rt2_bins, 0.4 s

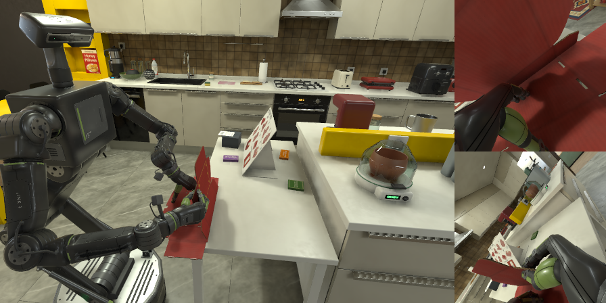R 495 -123 905, -1 100 -1, 100 1 -8, 0, tips 15 35 125, 21 46 124, 6 50 124, -13 53 123, -26 53 110. L 419 15 759, -4 -1 -100, -100 -2 4, 96, tips 15 12 123, 21 -106 124, 5 -106 125, -13 -107 122, -28 -104 102. Base. Camera 630 -802 1394, -5 90 -43, 100 7 2

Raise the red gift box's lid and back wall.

0 115 129 121 126 108 129 255 124 122 132 128 126 127 128 131 130 126 135 132 127 130 129 128 128 128 128 128 128 0 128 128 128 128 128 128 127 127 128 128 128 128 128 128 128 128 128 128
